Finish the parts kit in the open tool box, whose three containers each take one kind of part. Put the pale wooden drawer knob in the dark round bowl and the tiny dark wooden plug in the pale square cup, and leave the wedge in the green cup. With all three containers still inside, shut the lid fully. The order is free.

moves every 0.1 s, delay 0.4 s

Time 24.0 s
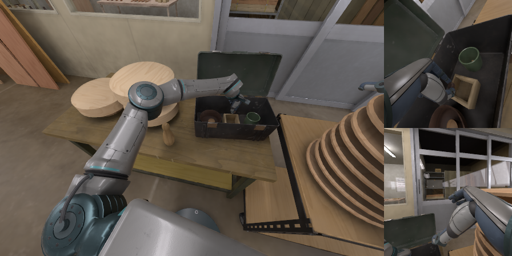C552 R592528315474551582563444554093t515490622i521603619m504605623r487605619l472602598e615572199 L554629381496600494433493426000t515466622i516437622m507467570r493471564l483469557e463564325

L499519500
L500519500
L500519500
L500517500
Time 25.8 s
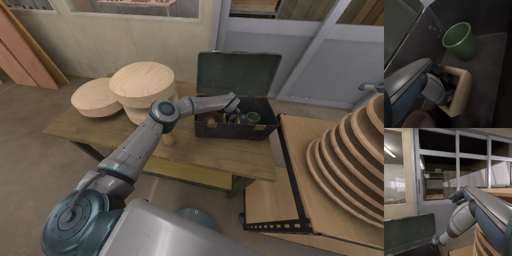C552 R592528315474551582563444554093t515490622i521603619m504605623r487605619l472602598e615573199 L555651382492599492433489426003t515470621i515435623m507467570r493471564l483469557e471577324

L496462501505495496500m500499507r499499506l500500506
L494459502505494496500i500499500m499497510r500499505l500499509e483477502
L492455503504493496500m499497508r500499503
L489450505504492496500m499498507r500499503
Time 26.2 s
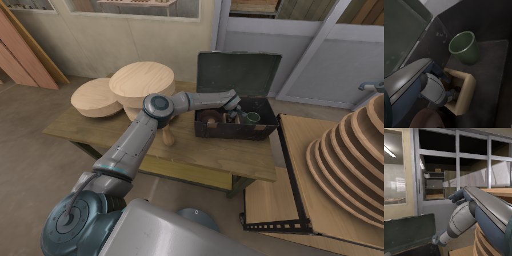C552 R592528315474551582563444554093t515490622i521603619m504605623r487605619l472602598e615572199 L555641382498600498435497424005t515471621i515434623m507467574r492471567l482469559e465569325

L485448507505492497500m500499504r499499503
L481451508505492497500l500499502
L477454511505493497500r500500502l500499502
L473457513505493498500l500499502
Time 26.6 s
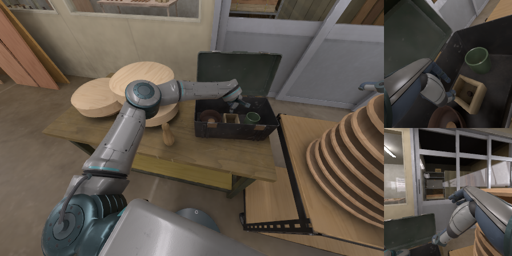C552 R592528315474551582563444554093t515490622i521603619m504605623r487605619l472602598e615572199 L551621384504600505444507418007t515471621i515434623m506464585r492469574l482469567e457558325

L471458514504493499500r500500501
L469459515504493498500r500500501l501500502
L469461515504494498500
L469460515505494498500
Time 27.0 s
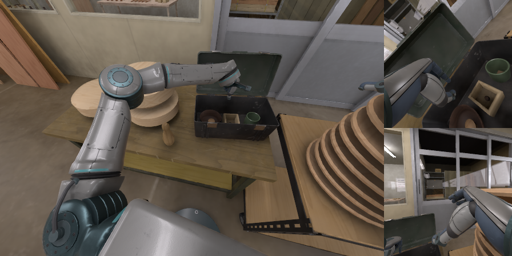C552 R592528315474551582563444554093t515490622i521603619m504605623r487605619l472602598e615572199 L542600389507599514454516413008t515471621i515434623m506464587r491468577l482468569e448547322

L469460515505493498500
L470460515504493499500e485492493
L471461518504493499500
L472463524505493498500
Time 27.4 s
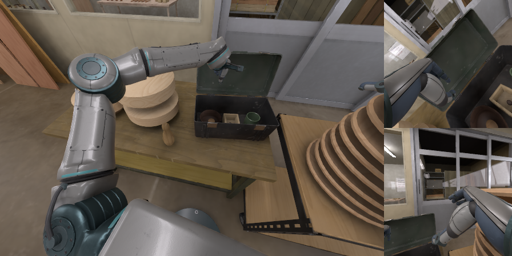C552 R592528315474551582563444554093t515490622i521603619m504605623r487605619l472602598e615572199 L528582396508597522464523410008t515471621i515434623m506464587r491468578l482468571e439541319

L477470533505494498500
L483477541505494498500
L491488543504495499500
L497496541503496499500
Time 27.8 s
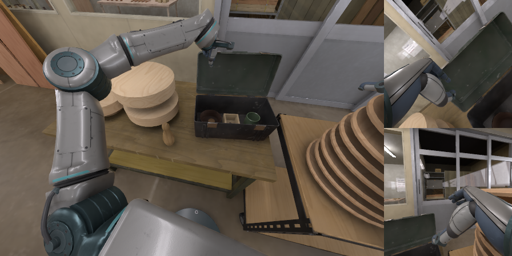C552 R592528315474551582563444554093t515490622i521603619m504605623r487605619l472602598e615573199 L515565405508595529474530408008t515471621i515434623m506464587r491468578l482468571e434538316

L500500532502497499500
L501501520502498500500
L501500509
hold
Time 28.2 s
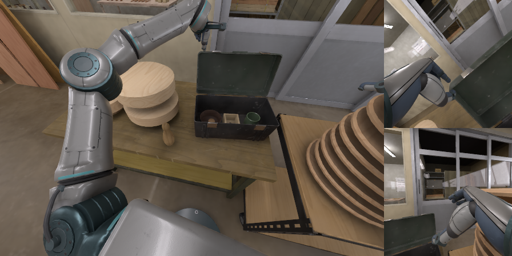C552 R592528315474551582563444554093t515490622i521603619m504605623r487605619l472602598e615572199 L509558424508593535483536408008t515471621i515434623m506464587r491468578l482468571e444541319

hold
hold
hold
Lt500504501i500494500m500498504r500500501
